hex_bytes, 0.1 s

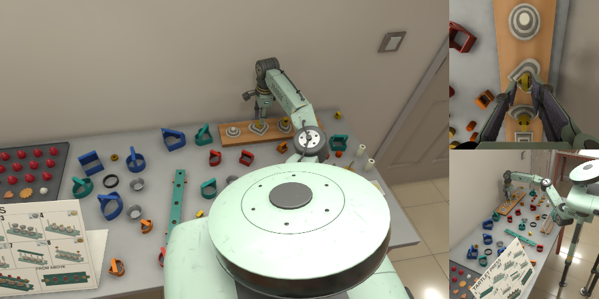R 163 878 930, 0 100 0, -17 0 99, 27. Base. Camera 969, 1 76 65, 100 -1 0

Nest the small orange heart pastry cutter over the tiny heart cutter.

8877957877FB8037A9C01800800800
